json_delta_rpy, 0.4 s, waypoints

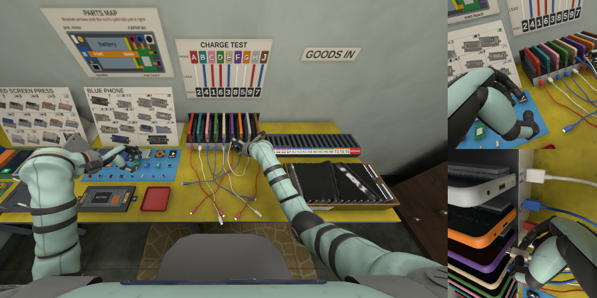R 585 -33 886, 68 73 2, 4 -1 -100, 3, tips 13 28 90, 16 49 92, 6 38 52. L 377 286 1012, 3 -57 -82, -100 -4 0, 14, tips 14 -21 91, 14 -58 91, 6 -37 62. Base. Head 0 49. Camera 97 1 1443, 62 0 -79, 0 -100 0

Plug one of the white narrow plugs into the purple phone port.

{"right": {"position": {"x": 0.4, "y": -2.1, "z": 1.0}, "rotation": {"roll": -0.2, "pitch": 7.8, "yaw": 5.4}, "grip": 0.00, "thumb": {"thumb_x": 3.3, "thumb_y": 11.8, "thumb_z": -5.5}, "index": {"index_x": 1.4, "index_y": -11.6, "index_z": -7.5}, "middle": {"middle_x": 0.0, "middle_y": 0.0, "middle_z": 1.0}}, "left": {"position": {"x": 0.3, "y": 0.1, "z": -0.1}, "grip": 0.18, "thumb": {"thumb_x": 0.0, "thumb_y": 0.1, "thumb_z": 0.0}, "index": {"index_x": 0.0, "index_y": -0.1, "index_z": 0.0}, "middle": {"middle_x": 0.0, "middle_y": -0.1, "middle_z": 0.0}}, "base": {"forward": 0.1, "left": 0.1, "turn_left": 0.0}}
